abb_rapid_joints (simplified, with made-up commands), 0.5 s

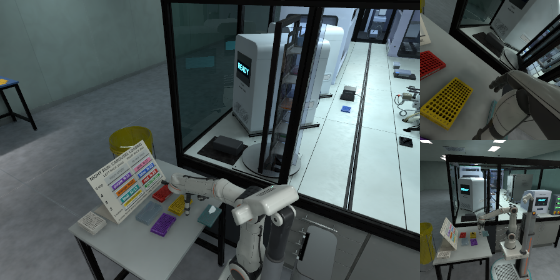R joints 12 -6 121 -64 77 75, 455 -220 67, -3 -2 -100, -2 -100 2, 136, tips 22 -12 176, 34 145 178, 9 145 178, -14 57 94, -30 55 85. Torso joints 368. Base. Camera -116 588 1094, 43 -73 -53, -87 -50 -1
MoveAbsJ [12.1,-5.7,120.6,-63.8,77.3,74.8], v10, fine, tool0;
g_MoveTo 136.0;
Set_thumb [21.6,-12.2,176.0];
Set_index [33.6,144.9,177.6];
Set_middle [9.0,145.2,177.6];
Set_ring [-14.2,57.0,93.7];
Set_little [-30.0,55.2,84.6];
Set_torso [367.9];
Set_base [0.0,0.0,0.0];

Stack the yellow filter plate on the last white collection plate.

MoveAbsJ [8.5,11.6,101.4,-64.6,83.5,73.6], v300, fine, tool0;
g_MoveTo 136.3;
Set_thumb [21.5,-12.3,176.0];
Set_index [33.6,145.6,177.6];
Set_middle [9.1,145.0,177.6];
Set_ring [-14.3,57.5,93.5];
Set_little [-30.0,56.0,83.8];
Set_base [0.0,0.2,0.0];
